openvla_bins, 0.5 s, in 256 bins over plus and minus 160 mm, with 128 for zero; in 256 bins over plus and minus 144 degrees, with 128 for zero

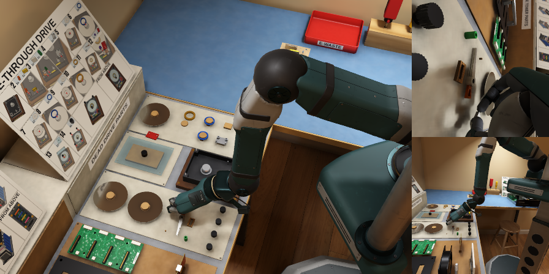R -70 171 1304, -34 3 94, -85 41 -33, 3, tips 18 33 107, 19 59 108, 6 43 68. Base. Camera 1145, 0 -62 -79

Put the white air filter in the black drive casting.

127 126 125 123 130 132 0 128 128 128 128 128 128 128 128 128 128 128 128
